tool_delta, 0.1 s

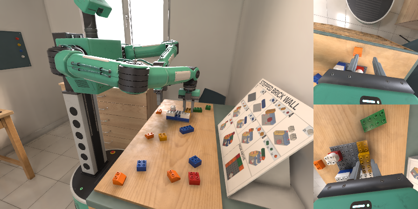R 176 348 777, 1 100 0, 94 -1 -33, 31. L 17 333 874, 1 100 0, 27 0 96, 44. Base. Camera 406, 0 37 93, 100 1 0

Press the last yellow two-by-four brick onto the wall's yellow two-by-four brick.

R499500515501500500469 L499500501500500500500 B500500500
